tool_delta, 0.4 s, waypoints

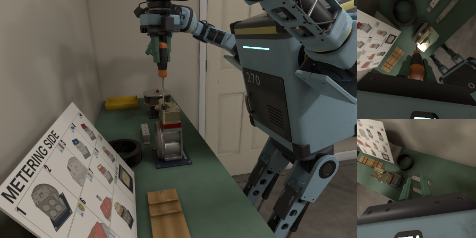R -123 64 1013, -46 77 -45, -70 0 71, 20. L -52 64 715, -1 100 0, 77 0 64, 29. Base. Camera 1276, -1 35 94, 100 3 0

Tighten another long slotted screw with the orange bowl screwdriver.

R501500500 L500500502500501602482 B500500500
